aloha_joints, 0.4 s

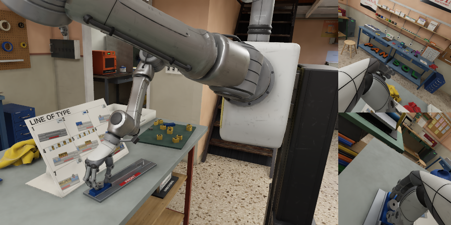R joints 92 20 -126 97 7 -17 99, 528 126 44, 1 -1 -100, 37 93 -1, 29, tips 15 28 134, 26 74 135, 7 73 135, -11 44 71. L joints 97 72 -51 117 -107 78 -49, 582 102 587, 44 -70 -57, -80 -59 11, 104, tips 9 10 133, 25 -112 135, 6 -113 135, -11 -113 131. Torso joints 838. Base. Camera 59 791 542, 30 -91 -27, -94 -33 4
[1.689, 1.251, -0.889, 2.044, -1.874, 1.366, -0.858, 1.00, 0.009, 0.010, 0.133, 0.025, -0.112, 0.135, 0.006, -0.113, 0.135, -0.011, -0.113, 0.131, 1.602, 0.350, -2.202, 1.691, 0.125, -0.304, 1.734, 0.28, 0.015, 0.028, 0.134, 0.026, 0.074, 0.135, 0.007, 0.073, 0.135, -0.011, 0.044, 0.071, 0.838, 0.000, 0.000, 0.000]

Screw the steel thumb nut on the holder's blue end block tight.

[1.689, 1.252, -0.888, 2.044, -1.872, 1.366, -0.859, 1.00, 0.009, 0.010, 0.133, 0.025, -0.112, 0.135, 0.006, -0.113, 0.135, -0.011, -0.113, 0.131, 1.585, 0.261, -2.217, 1.268, -0.062, 0.566, 1.262, 0.28, 0.015, 0.028, 0.134, 0.026, 0.074, 0.135, 0.007, 0.073, 0.135, -0.011, 0.044, 0.070, 0.838, 0.000, 0.000, 0.000]
